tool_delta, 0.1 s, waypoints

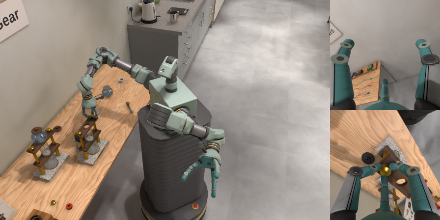R -479 1230 1350, 0 100 0, -1 0 -100, 21, tips 0 -18 146, 16 9 145, -16 8 146. L 142 955 653, -30 7 -95, -95 0 30, 142, tips 0 82 147, 71 -41 147, -71 -41 147. Base. Camera 1500, -1 66 75, 100 1 0

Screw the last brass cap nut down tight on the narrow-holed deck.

R501501500500500609485t501508497i489495495m508498497 L500500500500500500500 B500501499
